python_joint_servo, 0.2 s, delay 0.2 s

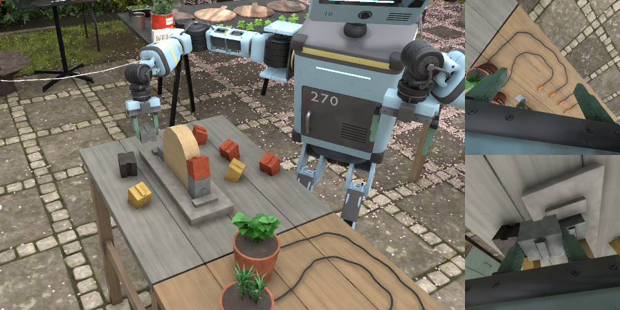R joints 110 98 -104 92 -75 69 120, 359 -597 952, 20 23 -95, -77 64 -1, 55. L joints 120 41 -72 96 104 -115 60, 459 223 1219, 0 0 -100, 0 100 0, 110. Torso joints 477. Base. Camera 1465 262 1771, -76 -36 -55, -45 89 3
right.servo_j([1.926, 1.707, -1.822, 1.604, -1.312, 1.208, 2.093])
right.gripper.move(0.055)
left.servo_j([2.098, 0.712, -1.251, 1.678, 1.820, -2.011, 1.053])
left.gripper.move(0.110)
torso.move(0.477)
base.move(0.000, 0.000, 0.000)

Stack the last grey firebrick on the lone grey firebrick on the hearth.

right.servo_j([1.987, 1.775, -1.843, 1.836, -1.368, 1.247, 2.154])
right.gripper.move(0.045)
left.servo_j([2.101, 0.712, -1.249, 1.678, 1.821, -2.013, 1.054])
